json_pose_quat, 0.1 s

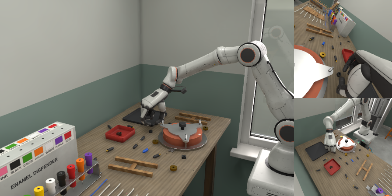R 700 58 33, 3 6 -100, 54 84 6, 10, tips 24 44 155, 25 89 157, 9 62 105, -14 57 94, -31 55 85. Base. Camera 41 1217 648, 48 -81 -33, -86 -51 -1
{"arm": {"position": [0.700, 0.058, 0.033], "rotation": [0.005, 0.281, 0.959, 0.030], "gripper": 0.010, "thumb": [0.024, 0.044, 0.155], "index": [0.025, 0.089, 0.157], "middle": [0.009, 0.062, 0.105], "ring": [-0.014, 0.057, 0.094], "little": [-0.031, 0.055, 0.085]}, "base": [0.000, 0.000, 0.000]}

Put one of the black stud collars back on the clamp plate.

{"arm": {"position": [0.702, 0.071, 0.018], "rotation": [0.004, 0.281, 0.959, 0.030], "index": [0.024, 0.089, 0.157], "middle": [0.009, 0.062, 0.104], "ring": [-0.014, 0.058, 0.093], "little": [-0.030, 0.055, 0.085]}}
